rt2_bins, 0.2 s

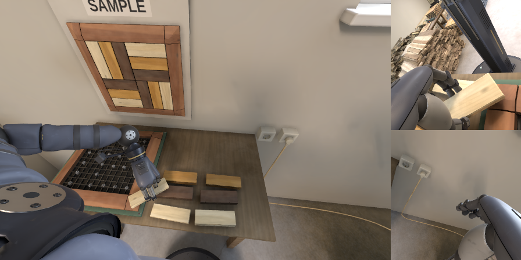R 381 -360 386, 0 0 -100, 100 0 0, 96, tips 15 -12 123, 21 106 124, 4 106 125, -13 107 122, -28 104 102. L 269 289 67, -6 -9 -99, 55 83 -11, 41, tips 15 -18 124, 24 -74 125, 7 -74 125, -10 -42 56, -22 -41 51. Base. Head 24 47. Camera 123 33 655, 62 28 -73, 41 -91 0

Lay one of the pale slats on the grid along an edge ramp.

0 128 128 128 128 128 128 0 128 128 128 128 128 128 128 128 128 128 128 128 128 128 128 131 142 128 126 129 155 186 128 128 128 128 128 128 128 128 128 128 128 128 128 128 128 128 128 128 128 128
